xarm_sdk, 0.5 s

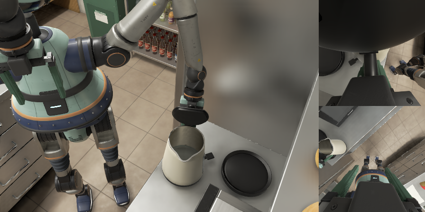R 346 47 1382, 0 0 -100, 0 -100 0, 80. L 288 442 1023, 43 -20 -88, -40 -92 2, 24. Camera 816 215 1829, -64 15 -75, 23 97 0
right.set_servo_cartesian([345.9, 46.7, 1382.4, 180.0, 0.0, -0.1])
right.set_gripper_position(850)
left.set_servo_cartesian([288.0, 441.7, 1023.1, 179.0, -28.3, -22.9])
left.set_gripper_position(253)

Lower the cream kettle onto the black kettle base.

right.set_servo_cartesian([345.0, 44.7, 1382.7, 180.1, 0.0, -0.1])
left.set_servo_cartesian([288.8, 442.0, 1063.3, 179.4, -29.8, -23.3])
left.set_gripper_position(1)
